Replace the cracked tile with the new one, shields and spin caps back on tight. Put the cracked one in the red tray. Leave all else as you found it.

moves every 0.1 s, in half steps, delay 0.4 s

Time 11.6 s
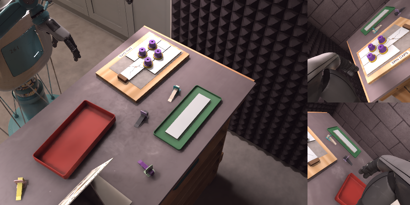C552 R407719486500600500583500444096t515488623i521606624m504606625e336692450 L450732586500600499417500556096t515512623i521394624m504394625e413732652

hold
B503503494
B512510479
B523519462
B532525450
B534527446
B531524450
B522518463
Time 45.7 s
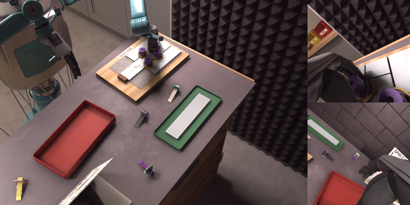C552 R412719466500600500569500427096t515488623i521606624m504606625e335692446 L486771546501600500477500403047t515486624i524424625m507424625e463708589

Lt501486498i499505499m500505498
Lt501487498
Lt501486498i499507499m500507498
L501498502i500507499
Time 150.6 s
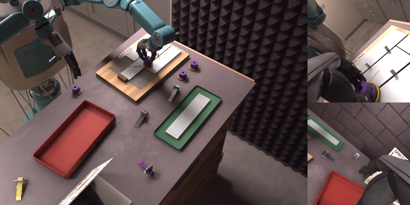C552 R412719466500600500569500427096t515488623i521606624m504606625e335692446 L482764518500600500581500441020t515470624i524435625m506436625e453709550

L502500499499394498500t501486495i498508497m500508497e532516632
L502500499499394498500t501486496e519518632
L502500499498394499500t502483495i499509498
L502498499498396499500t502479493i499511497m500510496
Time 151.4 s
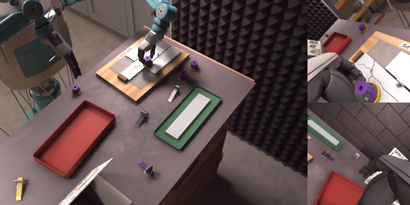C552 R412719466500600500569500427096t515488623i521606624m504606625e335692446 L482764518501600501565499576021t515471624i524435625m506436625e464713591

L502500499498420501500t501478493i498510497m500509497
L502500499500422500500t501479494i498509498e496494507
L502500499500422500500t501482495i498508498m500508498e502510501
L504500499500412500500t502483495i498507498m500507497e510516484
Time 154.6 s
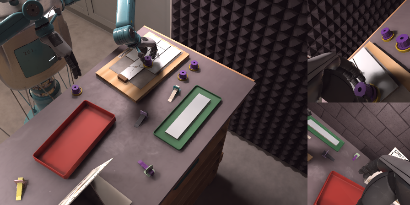C552 R412719466500600500569500427096t515488623i521606624m504606625e335691446 L482764518500600500428500431031t514476624i524430626m506430626e457698568

hold
L500500500
Lt500499500i500503499m500502499
Lt500495500i500507499m500506499
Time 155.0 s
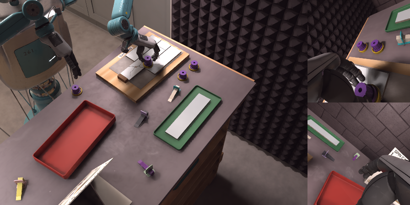C552 R412719466500600500569500427096t515488623i521606624m504606625e335692446 L482764518501600500404501474032t515476624i524429626m506429626e459697581

Li500506500
Lt500499500i500504500m500505500
Lt500497499i499500500m499500500
Lt501483495i499506498m499506497
Lt503470490i498512496m499512495
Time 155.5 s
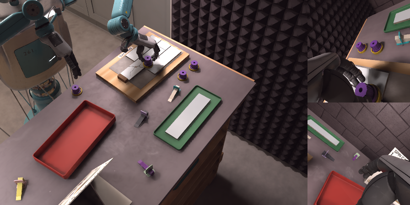C552 R412719466500600500569500427096t515488623i521606624m504606625e335692446 L482764518501600500403501475029t515475624i524432625m507432625e459697582

Lt504467486i498515494m500515493
L502500499500498500500t503468487i498514495
L502500501500478500500m500515494
L502500501500452500500t503470488m499514495
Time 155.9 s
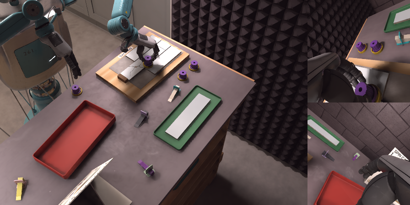C552 R412719466500600500569500427096t515488623i521606624m504606625e335692446 L482764518501600500403501474023t515473624i523436625m506435625e459697582

L502500499500432500500t503472490i498511497m499512496
L502500501500424500500t504475491i498509497
L501498502500422500500t508478493i499507498m499511496
L499498502500422500500t511481495i499504499m499509497
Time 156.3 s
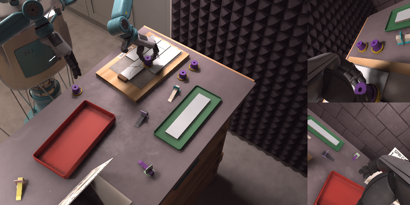C552 R412719466500600500569500427096t515488623i521606624m504606625e335692446 L482764518500600500405500468020t515472624i523438624m507436624e459697580

L497496503500422500500t515484496i499502499m499509497e490514453
L497496503500422500500t517486497i499501500m499508497
L495498504502444501500t513488497i499500500
L494498502501474502500t505488497i499501500m499513495
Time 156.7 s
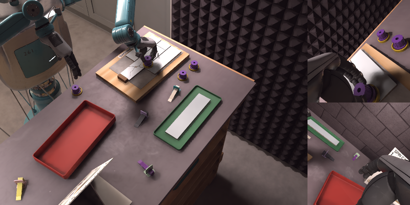C552 R412719466500600500569500427096t515488623i521606624m504606625e335692446 L482764517500600500433500425019t506471623i524440624m507434625e458700569

Lt503487496i499503499
L494498502t499488496i499504498m499514494
Lt499489497i499503499m499512495
L494500500500504500500t499495499i500501500m500505498
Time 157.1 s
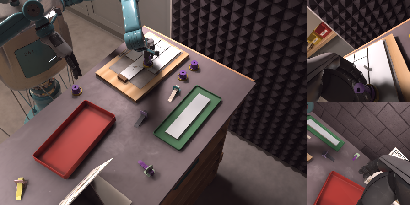C552 R412719466500600500569500427096t515488623i521606624m504606625e335692446 L483764517500600500478500402019t517469624i524439624m507432626e456703560

L492502500500508500500t501500500i500499500m500499500
L492502500501516502500t500501500i500498500m500499500
L494502502501530502500t500501500i500498500m500498500
L496502501500550500500t499502500i500498500m500498500
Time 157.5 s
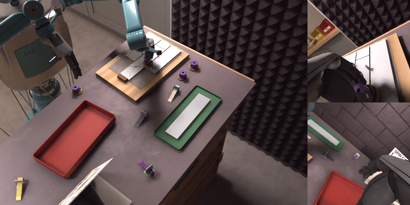C552 R413719466500600500569500427096t515488623i521606624m504606625e335692446 L483764518500600500480500402017t519469624i524440624m507433625e456703560

L496500501500570500500t498504500i500496500m500496500e506478540
L498500501501582502500m500498500
L500500500500586500500t498503499
L500500500500586500500e510490566
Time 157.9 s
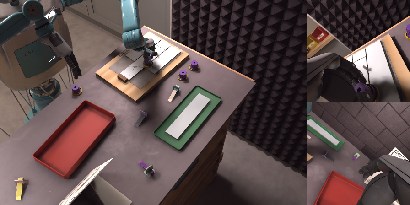C552 R412719466500600500569500427096t515488623i521606624m504606625e335692446 L482764518500600500465500406021t521470624i524437624m507431626e456703562

L500498500500584500500t500500499
L500498500500558500500t500499500
L500500500498524501500
Lt500498501
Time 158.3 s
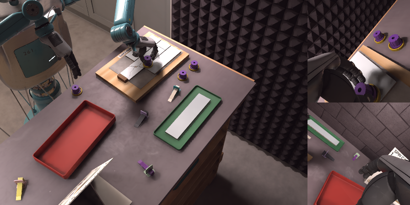C552 R412719466500600500569500427096t515488623i521606624m504606625e335692446 L482764518500600500418500443028t519474623i524434624m507428626e458699572

L500500500
hold
hold
Lt496502500i500501501m500505499
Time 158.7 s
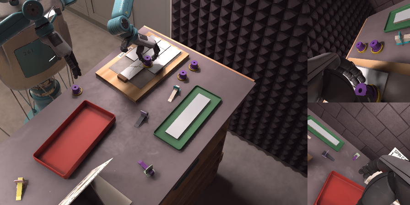C552 R412719466500600500569500427096t515488623i521606624m504606625e335692446 L482764518500600500403500474029t519475623i524434624m507429626e460699582

Li500502501m500506499
Lm500506500
Li500503500m500505500
Lt499494499i499502499m499502499
Lt501479494i498509497m499508496
Lt503466487i498515494m499514493
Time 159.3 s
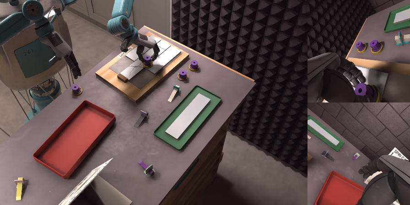C552 R412719466500600500569500427096t515488623i521606624m504606625e335692446 L482764518500600500403500474027t517476624i524434625m507432625e460699583

Lt504463484i498517493m499516492
L501500502500492500500t503465485i497516494m499517492
L502498501500466500500t503467486i497514495m499516493e495494468
L502498501502440499500t503469488i497513496m500515494
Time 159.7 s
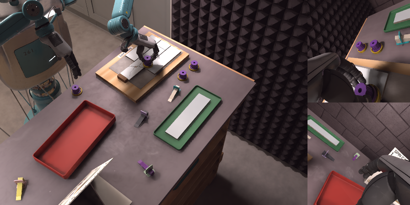C552 R412719466500600500569500427096t515488623i521606624m504606625e335692446 L482764518500600500403500474020t516472623i524439624m506436624e460699583

L501500504502426499500t505472490i498511496m500513495
L499500504500422500500t507476492i498508497m500511495e490506440
L499498504500422500500t510480494i499506498m499510496
L497498505502422499500t513484496i499503499m499509497
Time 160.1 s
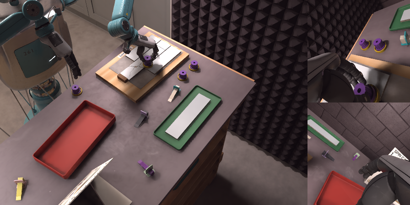C552 R412719466500600500569500427096t515488623i521606624m504606625e335692446 L482764517500600499409500459019t513472623i523440624m505435625e459698580

L495496506502420501500t515486497i499502499m499509497
L495496504501430502500t511488497i499500500
L492498502501458502500t503491498m499513495
Lt498492498i500503500m499516494
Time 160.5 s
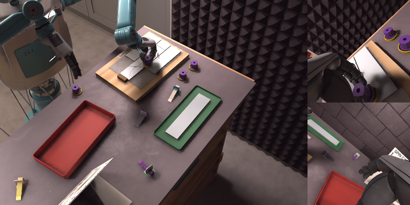C552 R412719466500600500569500427096t515488623i521606624m504606625e335692446 L483764517500600499444500417018t509471623i524442624m507433625e457700567

Lt497490498i499505499
Lt496490497i499504499
Lt497494498i500502499m499509497
Lt500498499i501500500m500502499
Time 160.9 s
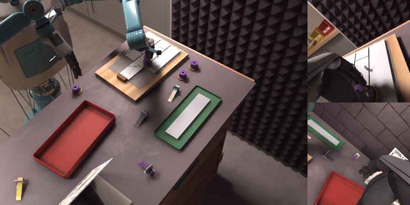C552 R413719466500600500569500427096t515488623i521606624m504606625e335692447 L483764518500600500481500402013t521466623i523442624m507434626e456704560

L491502498t500501500i500499500m500499500
L493504498t500501500i500498500m500499500
L495506497500502500500t499502500i499498500m500499500
L493510498500510500500t499503500i500497500m500498499e499492502
L494512500502518499500t498509500i500490500m500494499
L496512499502520499500t495518501i500481501m500488499
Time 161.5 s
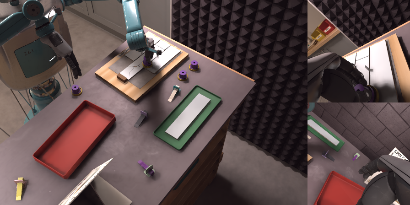C552 R412719466500600500569500427096t515488623i521606624m504606625e335692446 L482764518500600500481500402015t522467623i524442624m507432626e456704560

L498514499502518501500t495519501i500476500m500488500
L500514500500512500500t496512501i500486501m500493500
L500516500t498504500i500496500
L500516500i500502500
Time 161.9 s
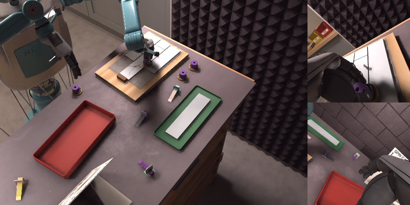C552 R412719466500600500569500427096t515488623i521606624m504606625e335692446 L482765518501600501475501403023t521471623i524437624m507429625e456703560

L500516500
L500514500i500501500
L500510500
hold
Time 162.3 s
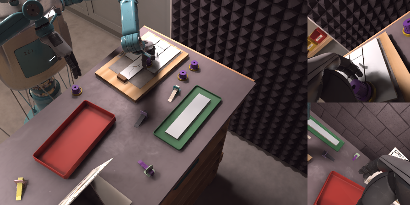C552 R412719466500600500569500427096t515488623i521606624m504606625e335692446 L482768518501600501466502406056t516488624i524416625m507418625e457704561

L500504500
Lm499500500
Lm499500501
Lt499496500i500504500m499503500
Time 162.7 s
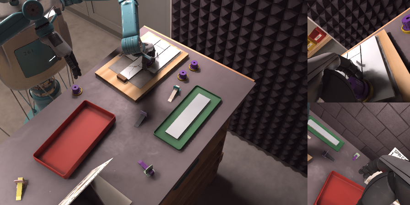C552 R412719466500600500569500427096t515488623i521606624m504606625e335692446 L482771518501600501466502406054t516488624i524418625m507419625e457705561

Lt499495500i500505500m500504500
Lt500495500i500505500m500504500
Lt500496500i500505500m500504500
Lt500496500m500504500
Li500505500m500504500
Lt500501500m500499500
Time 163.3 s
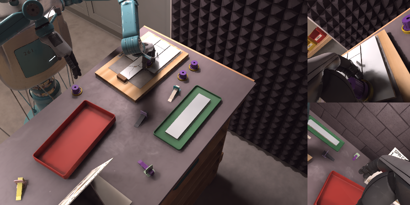C552 R412719466500600500569500427096t515488623i521606624m504606625e335692446 L482771518501600502466502406048t515484624i524421625m506421625e457705561

Li500505500
Li500505500
hold
Li500505500
Li500505500
